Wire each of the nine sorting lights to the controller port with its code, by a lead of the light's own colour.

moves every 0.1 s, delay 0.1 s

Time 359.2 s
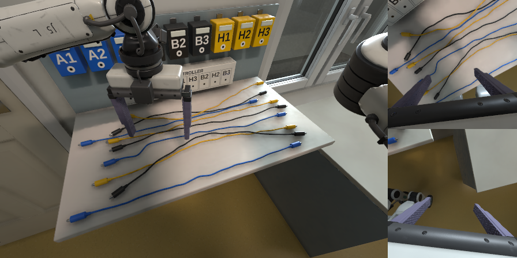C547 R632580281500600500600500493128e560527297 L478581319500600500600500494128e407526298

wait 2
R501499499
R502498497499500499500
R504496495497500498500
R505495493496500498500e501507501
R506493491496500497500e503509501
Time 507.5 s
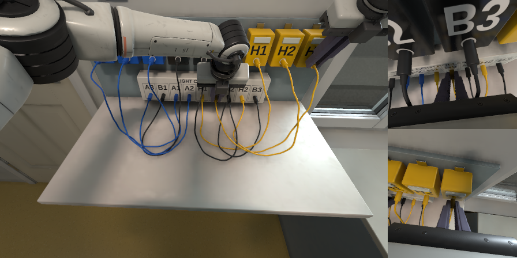C547 R585557366503587549600499495024e615509266 L519589369502587550600500495024e452517302

hold
R500498499 L499496498
R500494497 L499487493
R500489494e501494494 L500474486
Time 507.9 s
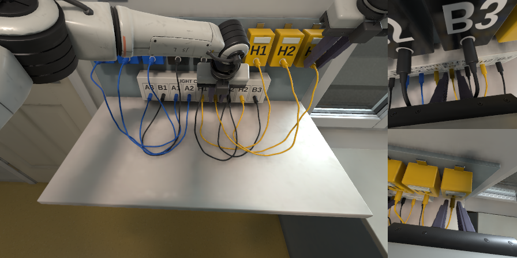C547 R585556365503587549600499495024e615508265 L519588368502587550600500495024e450515301

R499484491e502492491 L499463478
R500482488 L498456474
R501483486 L498455473
R501486484 L497455474
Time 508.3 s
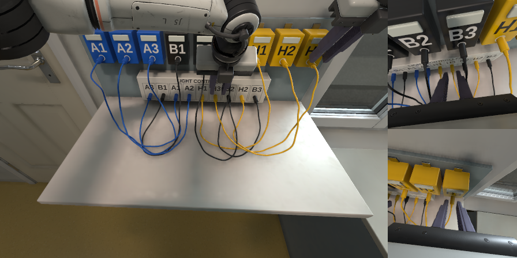C547 R585549361503587549600499495024e617505262 L518571358503587550600500495024e446504298

R502488482 L495455474
R503490481500500500540 L490456474500500500540
R503492481500500501540 L484458474500500500540
R503493480500500500540 L476463476499500500540
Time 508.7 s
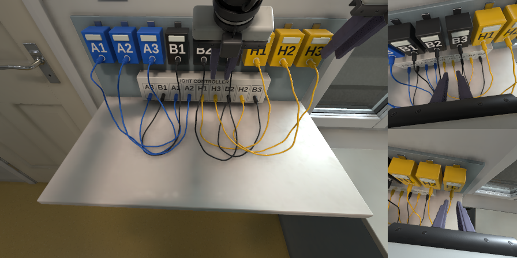C547 R586544352502587549600500495024e620505256 L514549345503586550600500495025e439493292

R503494480499500500540 L466470479499500500540
R504494480499500500540 L458478483500500500523
R504494479500500500540 L452485487
R504494479500500500540 L449492490499499501500e454500485
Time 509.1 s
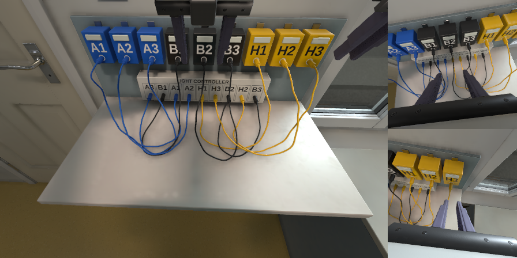C547 R588541344503587549600500495024e624506249 L499539338504586551600499495070e421489287

R504495480499500500540e507501485 L448496493e455503484
R504496480e507501484 L447498494
R503496479 L447499495
R504496480 L450500495
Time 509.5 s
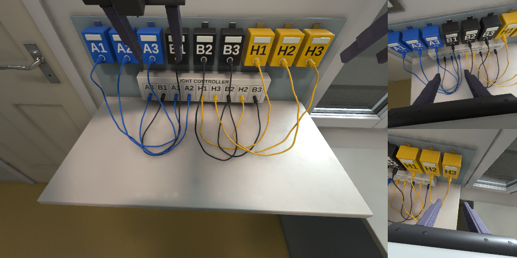C547 R589539335502587549600500495064e627507243 L476537335503586550600499495070e401493279

R504496483500500500500 L456501496
R503497486 L465501497
R501497490 L475500498
R501499494 L485499499
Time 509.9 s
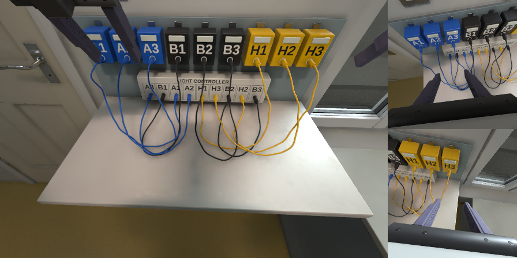C547 R591537328502587549600500495070e629510239 L458537333503587550600500495070e388499273

L494500499
hold
R500500500 L500500500
hold
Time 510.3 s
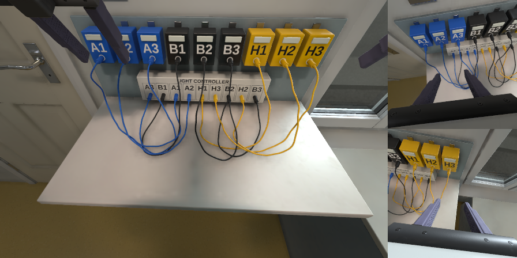C547 R591537327503587549600500495070e630510239 L456537333502587550600500495070e387499272

hold
hold
L500500501
hold
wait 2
